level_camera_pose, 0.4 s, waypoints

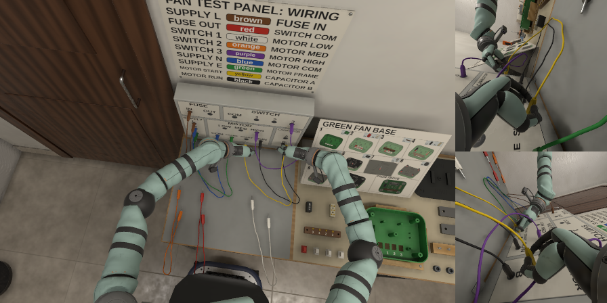R 207 1036 404, -22 81 53, -93 -34 13, 1, tips 15 28 90, 15 47 92, 6 38 52. L 68 1093 423, 22 86 47, -98 17 14, 2, tips 15 -28 90, 15 -48 91, 6 -38 52. Base. Camera 1146, 0 93 36, 100 0 0
R552759351478581553407466513001t500500500i500500500m500500500 L517773356522586547402517514002t500500500i500500500m500500500 B500500500

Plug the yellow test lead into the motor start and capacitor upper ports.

R551759352478582553407466513000t501510496i502490494 L517774356522586547402517514000t501493496i501508495
